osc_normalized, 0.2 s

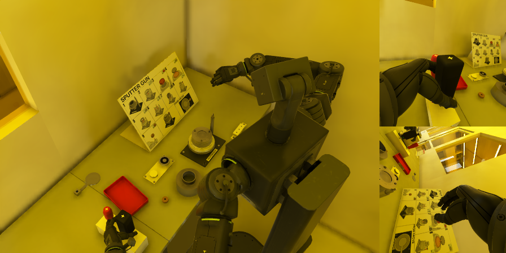R 526 -244 275, 56 34 -75, 9 88 47, 16, tips 13 25 105, 19 54 105, 6 54 105, -8 34 55, -17 32 50. L 288 419 161, 23 -73 -65, -97 -22 -10, 71, tips 12 3 105, 20 -81 105, 5 -80 105, -8 -34 55, -18 -34 49. Base. Camera -237 588 1249, 50 -44 -75, -66 -75 0

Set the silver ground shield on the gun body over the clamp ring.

[-0.022, 0.035, -0.012, -0.002, 0.030, 0.000, 0.56, -0.004, -0.011, 0.004, 0.000, 0.016, 0.003, 0.000, 0.011, -0.001, 0.000, 0.000, 0.000, 0.000, 0.000, 0.000, -0.012, 0.030, 0.027, 0.000, 0.000, 0.000, -0.75, 0.000, 0.000, 0.000, 0.000, 0.000, 0.000, 0.000, 0.000, 0.000, 0.000, 0.000, 0.000, 0.000, 0.000, 0.000, 0.000, 0.000, 0.000]
